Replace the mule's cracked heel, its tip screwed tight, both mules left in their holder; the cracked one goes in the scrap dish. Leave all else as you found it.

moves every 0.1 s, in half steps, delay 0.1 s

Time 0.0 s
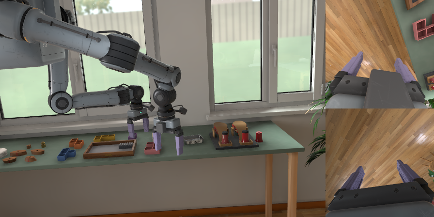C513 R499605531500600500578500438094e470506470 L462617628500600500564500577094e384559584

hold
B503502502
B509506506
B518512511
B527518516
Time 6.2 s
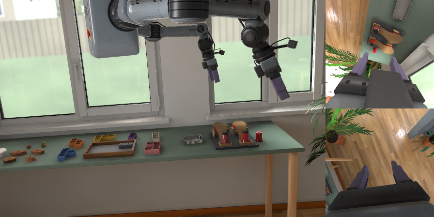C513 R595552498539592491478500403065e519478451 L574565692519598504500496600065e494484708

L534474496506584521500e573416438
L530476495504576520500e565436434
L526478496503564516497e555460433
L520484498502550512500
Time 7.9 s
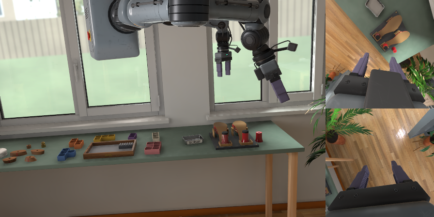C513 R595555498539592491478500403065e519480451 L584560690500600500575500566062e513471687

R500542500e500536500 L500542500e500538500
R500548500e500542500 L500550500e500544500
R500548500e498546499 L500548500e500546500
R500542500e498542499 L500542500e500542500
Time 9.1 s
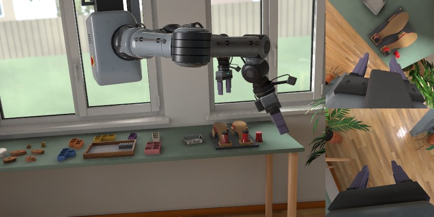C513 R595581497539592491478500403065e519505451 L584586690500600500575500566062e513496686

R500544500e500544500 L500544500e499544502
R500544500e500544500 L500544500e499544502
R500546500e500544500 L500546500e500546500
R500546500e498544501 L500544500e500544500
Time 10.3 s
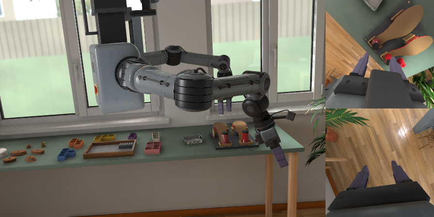C513 R595610498539592491478500403065e519534451 L584615690500600500575500566062e513525686

R500532500e498536499 L500532500e499534502
R500524500e498532499 L500524500e499528502
R500518500e499522498 L500516500e498520501
Re499512498
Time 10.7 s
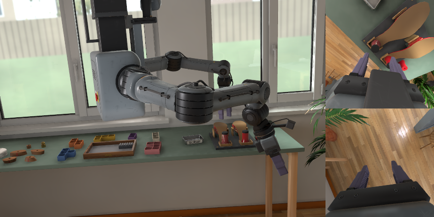C513 R595616498539592491478500403065e519542451 L584621690500600500575500566062e513533687

L500502500
hold
hold
hold
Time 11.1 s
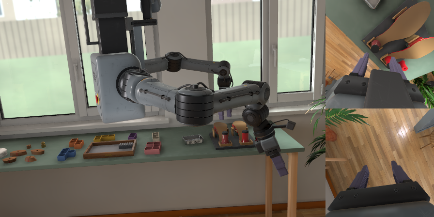C513 R595617498539592491478500403065e519544451 L584622690500600500575500566062e513534687

L498516494500508500497
L496534489500518500494
L493552483500526500500
L492560481500530500492
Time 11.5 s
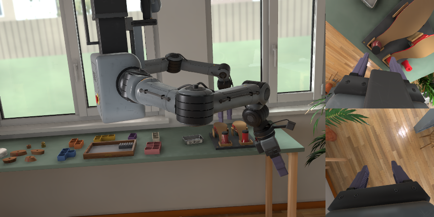C513 R595617498539592491478500403065e519544451 L583629688500600500583500556057e513537687

L493560485500526500500
L496556489499516498500
L498546494499508498500
L498534499
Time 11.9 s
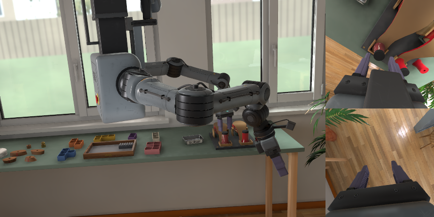C513 R595617498539592491478500403065e519544451 L582640685500600500590500544054e513541686

L502518499
hold
hold
hold
L500500500500500500466
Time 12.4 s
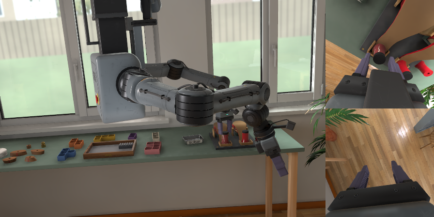C513 R595617498539592491478500403065e519544451 L582643685500600500590500544054e514544685

L500500500
hold
hold
hold
hold
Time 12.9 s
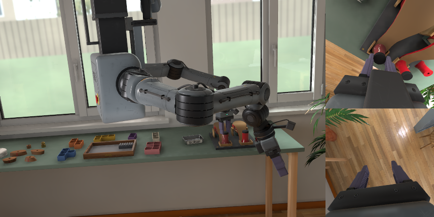C513 R595617498539592491478500403065e519544451 L582643685500600500590500544035e514544685

L500500500500484500500
L500500500500454500500
L498500501500424500500
L498500501500404500500
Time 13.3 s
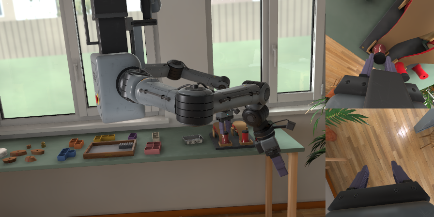C513 R595617498539592491478500403065e519544451 L582643685500600500582500558034e513545685

L500500500500392500500
L501500502500388500500
L500500500500388500500e502510499
L500500500500390500500e498500499
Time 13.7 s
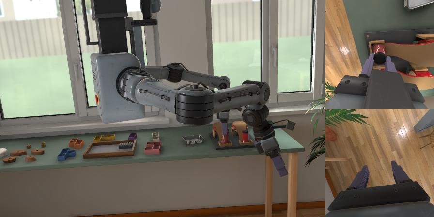C513 R595617498539592491478500403065e519544451 L582643685500600500515500599034e513549686

L500500500500388500500
L500500500500388500500e502500499
L500500500500388500500e496494501
L500500500500388500500e500496500
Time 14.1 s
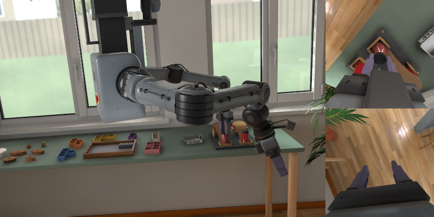C513 R595617498539592491478500403065e519544451 L582643685500600500435500576034e513550685

L500500500500388500500
L500500500500388500500e500502500
L500500500500388500500e500494500
L500500500500388500500
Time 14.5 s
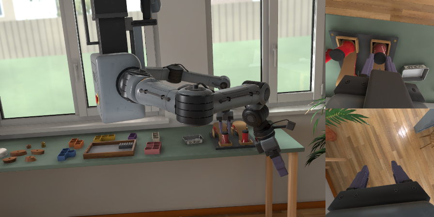C513 R595617498539592491478500403065e519544451 L582643685500600500400500499034e513550685

L500500500502388499500e500502500
L500500500500388500500e500494500
L500500500499388498500
L500500500501388498500e499500504
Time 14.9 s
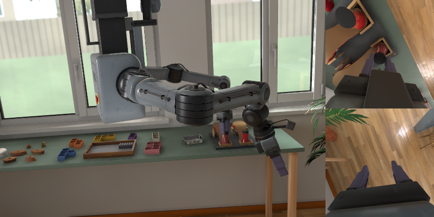C513 R595617498539592491478500403065e519544451 L582643685500600500445500417034e513550686

L500500500500388500500e501494498
L502500499500388500500e501496498
L500500500502388499500e501500502
L501498502500388500500
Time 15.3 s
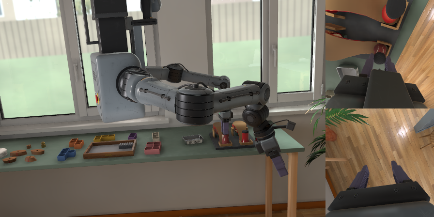C513 R595617498539592491478500403065e519543451 L582643685500600500517500402034e513549685

L501500502500398500500e499508498
L500500500500414500500
L500500500500442500511
L498500501500474500500
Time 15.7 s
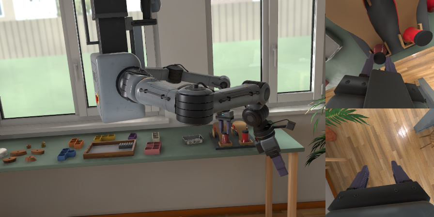C513 R595617498539592491478500403065e519543451 L582643685500600500584500446034e513552685

hold
hold
hold
hold
L502500499500516500500
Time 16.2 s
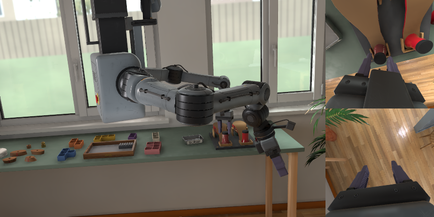C513 R595617498539592491478500403065e519543451 L582643685500600500587500451045e512552686

L502500499500546500500
L500498500500576500500
L500500500500598500500
L499500502502608499500
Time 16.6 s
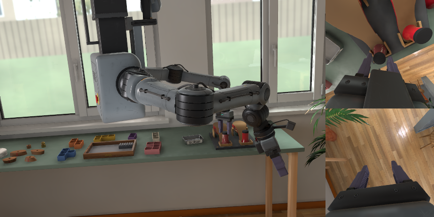C513 R595617498539592491478500403065e519543451 L582643685500600500566500425045e513550686

L500500500502610499500e502474501
L500500500501612502500
L500500500501612502500
L500500500500610500500
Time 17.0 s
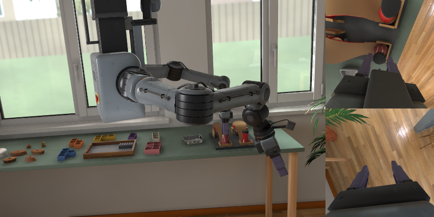C513 R595617498539592491478500403065e519543451 L582643685500600500477500403045e514545685

R498500501 L500500500500612500500
L500500500500612500500
L499500498500612500500e502488501
L500500500500612500500e501500502
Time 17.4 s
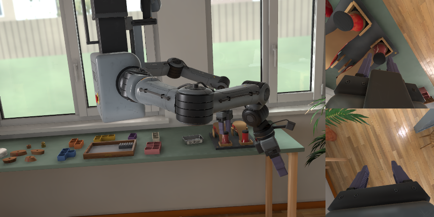C513 R595617498539592491478500403065e519543451 L582643685500600500411500455045e514541685

L501500502500612500500e500502500
L500500500500610500500e500500500
L500500500500610500500e500500500
L498500501502612499500e499500502
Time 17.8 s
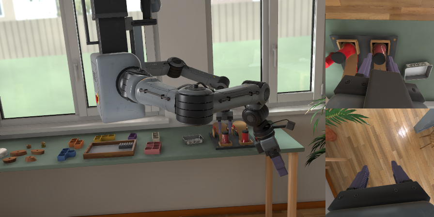C513 R595617498539592491478500403065e519543451 L582643685500600500404500528045e514541685

L500500500502612499500e501502502
L500502500500612500500
L500500500501610502500e503500497
L500498500500610500500e501502502
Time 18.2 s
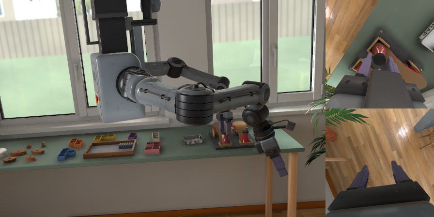C513 R595617498539592491478500403065e519544451 L582643685500600500470500595045e514541685

L500502500500612500500e499504502
L501500502500612500500e500502500
L499502498501612502500e501500498
Re499498498 L500500500500604500500e500496500
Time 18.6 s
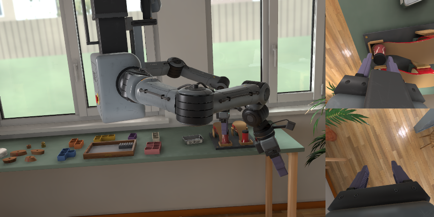C513 R595617498539592491478500403065e519544451 L582643685500600500543500590045e514542685

L498498501500586500500e499498502
L501498502500558500475
L499504498500526500500
hold
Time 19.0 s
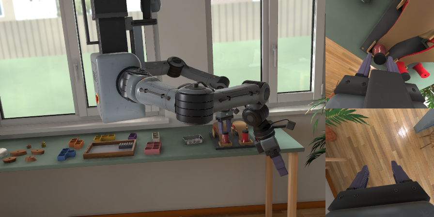C513 R595617498539592491478500403065e519543451 L582643685500600500590500544045e514541685

hold
hold
hold
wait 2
L501500502500468500500
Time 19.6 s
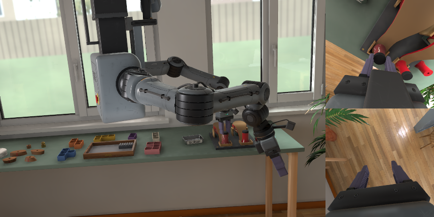C513 R595617498539592491478500403065e519543451 L582643685501600500590499543035e514541685

L501500502500436500500
L500500500500412500500
L499500498500396500500
L499500498498390501500
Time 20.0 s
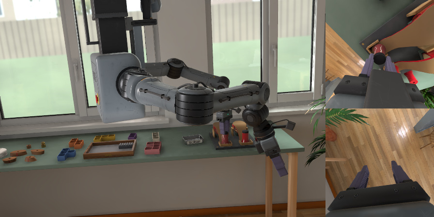C513 R595617498539592491478500403065e519543451 L582643686500600500563499577035e513543685

L500500500500388500500
L500500500500388500500
L500500500499388498500
L500500500499388498500e499506504
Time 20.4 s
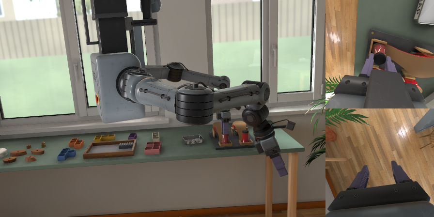C513 R595617498539592491478500403065e519543451 L582643685500600501483499598035e513548685

L498500501500390500500
L500500500500390500500e501500498
L500500500500388500500e499496498
L500500500499388498500e501502502
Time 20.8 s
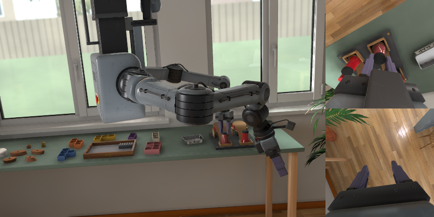C513 R595617498539592491478500403065e519543451 L582643685500600500409500541035e513549686

Re499502496 L500500500499388498500e499500504
L502500499500388500500e498496499
L500500500500388500500
L500500500500388500500e498500501
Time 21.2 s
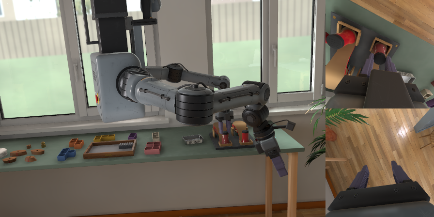C513 R595617498539592491478500403065e519544451 L582643685500600500406500467035e513549686

L501500502500388500500e502492499
L500500500502390499500e502496501
L500500500502388499500e496500501
L501500502502388499500e498502499
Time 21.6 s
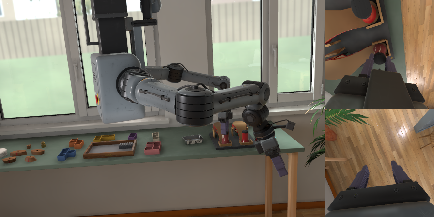C513 R595617498539592491478500403065e519544451 L582643685500600500463500407035e513549686

L501500502500388500500e500500500
L500500500500388500500
L500500500502390499500
L500500500502406499500
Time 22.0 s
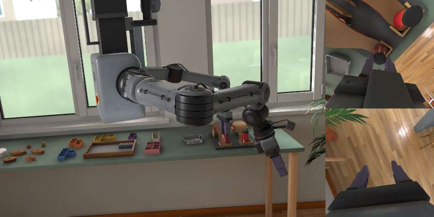C513 R595617498539592491478500403065e519544451 L582643685500600499557499418035e512552686

L498500501500426500510
L498500501500458500500
L500500500500486500500
hold
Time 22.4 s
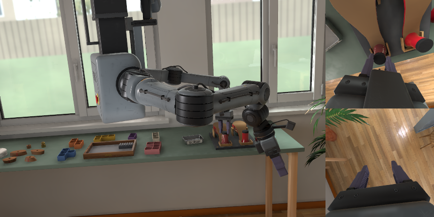C513 R595617498539592491478500403065e519544451 L582643685500600500587500451044e512553686

L502500499500506500500
L500500500500532500500e504490499
L500500500500562500500
L500500500500588500500
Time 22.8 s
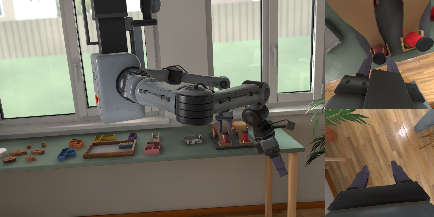C513 R595617498539592491478500403065e519544451 L582643685500600500582500443045e512552686

L500500500501604502500
L500498500500610500500e504476501
L500500500500612500500
L499500502502610499500
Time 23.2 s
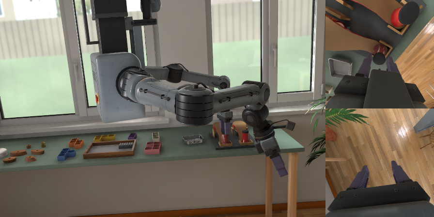C513 R595617497539592491478500403065e519544451 L582643685500600500520500402045e513549686

L502500499500610500500
L500500500500612500500
L502498499500612500500e505472494
L500500500500610500500
